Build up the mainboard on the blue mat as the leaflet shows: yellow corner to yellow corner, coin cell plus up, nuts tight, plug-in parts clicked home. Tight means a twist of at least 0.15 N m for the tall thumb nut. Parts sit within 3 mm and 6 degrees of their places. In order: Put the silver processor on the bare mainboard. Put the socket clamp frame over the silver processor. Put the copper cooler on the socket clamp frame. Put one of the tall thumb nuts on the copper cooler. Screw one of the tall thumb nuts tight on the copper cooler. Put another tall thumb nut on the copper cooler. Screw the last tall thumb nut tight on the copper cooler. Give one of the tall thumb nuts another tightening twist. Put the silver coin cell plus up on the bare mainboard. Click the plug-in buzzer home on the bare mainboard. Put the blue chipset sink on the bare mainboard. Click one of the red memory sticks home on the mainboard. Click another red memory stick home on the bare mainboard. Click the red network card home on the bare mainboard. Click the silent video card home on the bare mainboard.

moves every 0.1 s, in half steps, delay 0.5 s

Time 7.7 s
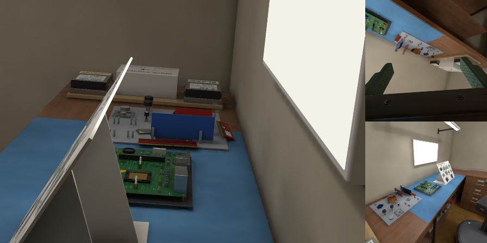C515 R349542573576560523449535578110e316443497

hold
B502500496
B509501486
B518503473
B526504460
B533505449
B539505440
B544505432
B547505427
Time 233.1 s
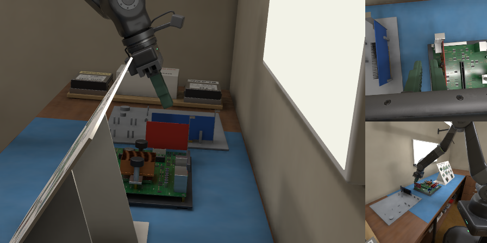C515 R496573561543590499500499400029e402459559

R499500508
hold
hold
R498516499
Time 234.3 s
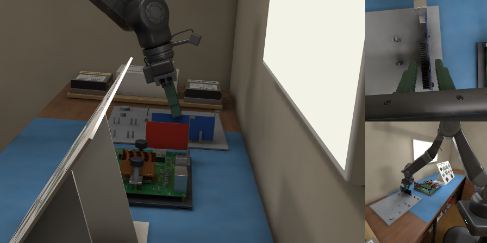C515 R500587583534594498501498400029e413469572

hold
R497498501500500500471
hold
hold
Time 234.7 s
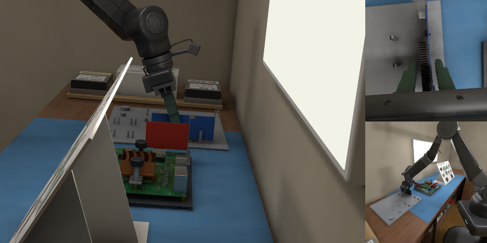C515 R500590583535594498501498400029e414471573

hold
hold
hold
hold
hold
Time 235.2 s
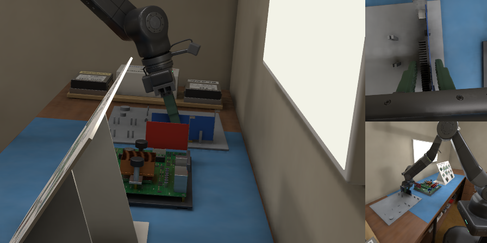C515 R500590583535594498501498400028e414471573

R498472499
R498442499
R498414495
R495400490
R489400471
R482412447
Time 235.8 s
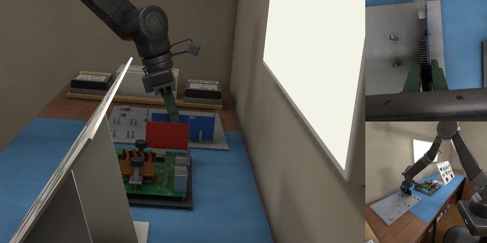C515 R500588583535594498501498400016e413470572

R475436419502502501500
R467462398
R460484387
R460500387500502500500
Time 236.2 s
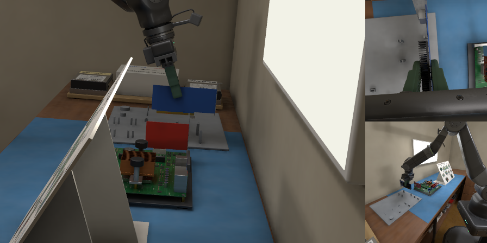C515 R499568580535594498501498400016e403461567

R462520390
R467540400500502500500
R473566425
R483586452
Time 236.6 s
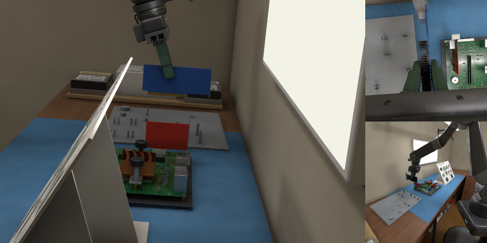C515 R492559559534594499500499400016e394454556

R491580478
R494560494
R496530499
hold
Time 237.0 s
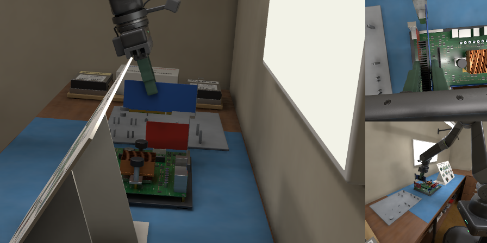C515 R485568538534594500499500400016e394454549

hold
hold
R497498501
hold
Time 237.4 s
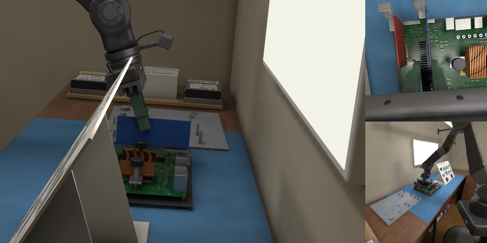C515 R484581535534594499499500400016e403458548

hold
R497498501
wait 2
R497498501
R497502501
R497506501
R497508501
R498508499
R498510499
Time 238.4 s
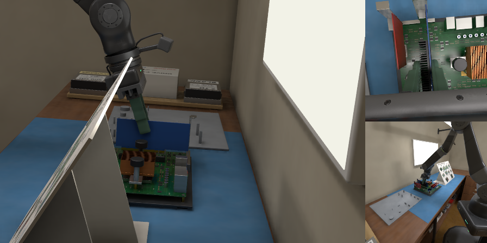C515 R484582535534594499499500400016e403458548

R497510501
R497508501501500498500
hold
hold
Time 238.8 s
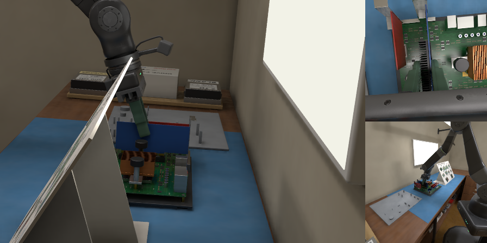C515 R484584535534594499499500400016e404459548

R497504501
R500508500
R500512500
R500516500
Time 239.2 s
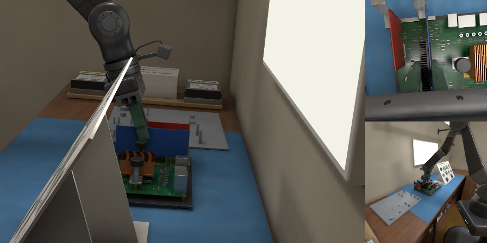C515 R484585535535594499499500400016e405460548

R499520502
R499520502
hold
hold
R499508502
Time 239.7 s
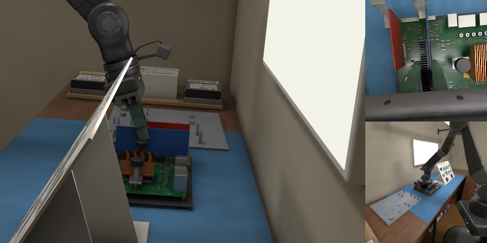C515 R484585535535594500499500400016e406460548

R499498502
R499494502
hold
hold
R497498501500500500500
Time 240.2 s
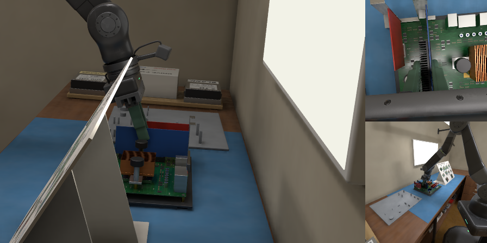C515 R484585535535594500499500400016e405460548

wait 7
R497498501500500500510
R497498501500500500509
hold
hold
R498492499
R498466499
R496438501
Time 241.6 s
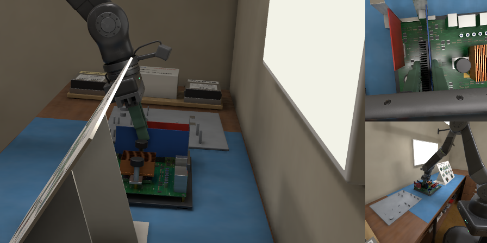C515 R484585535535594500499500400016e405460548

R485414501501500498500
R468402500502500494500
R446400498501500490500
R431408498503500486500
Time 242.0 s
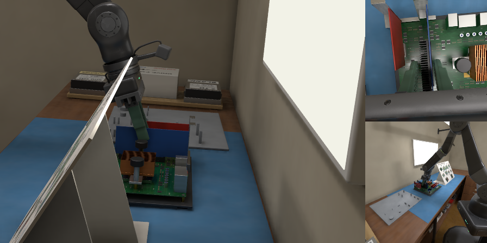C515 R484584535535594500499500400025e403458548

R436430497502500488500
R452456498503500491500
R477482500
R492496499
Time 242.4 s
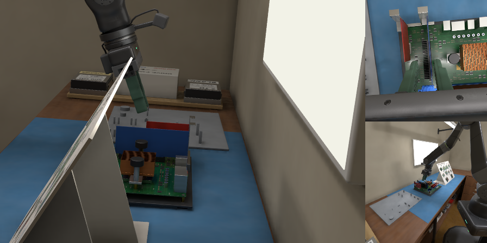C515 R480565535538593501499501400025e384449547

R500500500
hold
hold
hold
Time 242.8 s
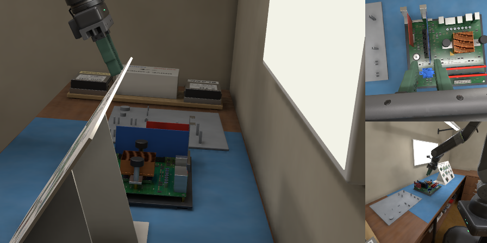C515 R468552534546589502499503400025e367445546

hold
hold
hold
hold
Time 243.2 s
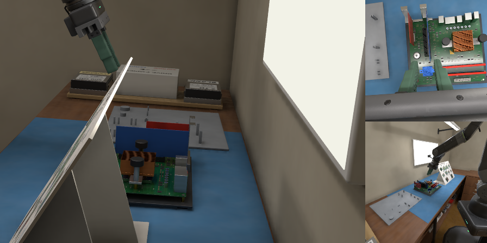C515 R468552534546589502499503400025e367445545

hold
hold
hold
hold
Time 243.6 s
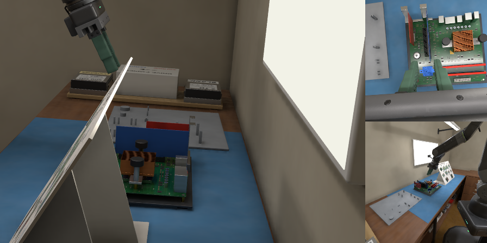C515 R468552534545589502499503400025e367445545

hold
hold
hold
hold
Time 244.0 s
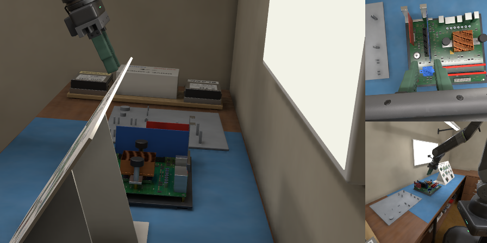C515 R468552534545589502499503400025e367445545

done
